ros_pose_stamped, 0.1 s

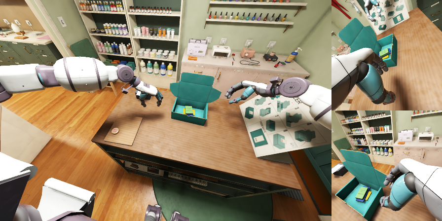R 681 -230 218, -14 61 -78, 98 18 -3, 36, tips 21 30 153, 30 86 154, 6 86 154. L 587 238 142, 1 0 -100, -39 92 -1, 69, tips 21 -13 153, 30 -102 155, 6 -102 154. Base. Head 14 49. Camera 112 20 660, 64 16 -75, 25 -97 0
right_pose: {position: {x: 0.6807, y: -0.2304, z: 0.2177}, orientation: {x: -0.607, y: -0.723, z: -0.198, w: 0.263}}
right_gripper: {position: 0.0361}
right_thumb: {thumb_x: 0.0214, thumb_y: 0.0297, thumb_z: 0.1531}
right_index: {index_x: 0.0301, index_y: 0.0862, index_z: 0.1544}
right_middle: {middle_x: 0.0060, middle_y: 0.0862, middle_z: 0.1543}
left_pose: {position: {x: 0.5866, y: 0.2376, z: 0.1416}, orientation: {x: -0.200, y: 0.980, z: -0.002, w: 0.004}}
left_gripper: {position: 0.0688}
left_thumb: {thumb_x: 0.0213, thumb_y: -0.0132, thumb_z: 0.1531}
left_index: {index_x: 0.0296, index_y: -0.1024, index_z: 0.1545}
left_middle: {middle_x: 0.0058, middle_y: -0.1024, middle_z: 0.1541}
base: {forward: 0.0000, left: 0.0000, turn_left: 0.000}
head: {pan: 0.251, tilt: 0.848}

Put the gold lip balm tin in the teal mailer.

right_pose: {position: {x: 0.6805, y: -0.2305, z: 0.2180}, orientation: {x: -0.608, y: -0.723, z: -0.198, w: 0.263}}
right_gripper: {position: 0.0362}
right_thumb: {thumb_x: 0.0216, thumb_y: 0.0301, thumb_z: 0.1532}
right_index: {index_x: 0.0302, index_y: 0.0853, index_z: 0.1547}
right_middle: {middle_x: 0.0060, middle_y: 0.0867, middle_z: 0.1543}
left_pose: {position: {x: 0.5193, y: 0.2823, z: 0.1396}, orientation: {x: -0.217, y: 0.976, z: -0.002, w: 0.000}}
left_gripper: {position: 0.0691}
left_thumb: {thumb_x: 0.0214, thumb_y: -0.0129, thumb_z: 0.1531}
left_index: {index_x: 0.0296, index_y: -0.1022, index_z: 0.1546}
left_middle: {middle_x: 0.0058, middle_y: -0.1026, middle_z: 0.1542}
base: {forward: 0.0002, left: 0.0000, turn_left: 0.000}
head: {pan: 0.249, tilt: 0.846}
